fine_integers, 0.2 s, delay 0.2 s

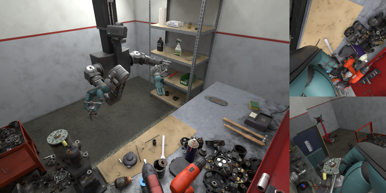R 577 -516 1323, 44 -63 -64, -82 -57 0, 18, tips 15 29 124, 21 59 125, 4 65 125, -13 59 121. L 571 36 1210, 74 -58 35, -27 22 94, 96, tips 15 12 123, 21 -106 124, 4 -106 125, -13 -107 122. Base. Camera 1157 -728 1768, -59 58 -56, 71 70 -2
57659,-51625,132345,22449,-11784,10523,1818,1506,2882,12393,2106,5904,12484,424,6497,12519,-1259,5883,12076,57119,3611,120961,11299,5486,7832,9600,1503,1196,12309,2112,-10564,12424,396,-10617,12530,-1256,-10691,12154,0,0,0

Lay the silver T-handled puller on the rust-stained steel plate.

58227,-49835,131452,22872,-11251,10721,351,1710,4847,11741,2045,4949,12158,481,5705,12202,-1235,5748,12012,57079,3519,120962,11304,5480,7832,9600,1501,1195,12310,2112,-10562,12425,396,-10616,12531,-1257,-10691,12154,12,1,2
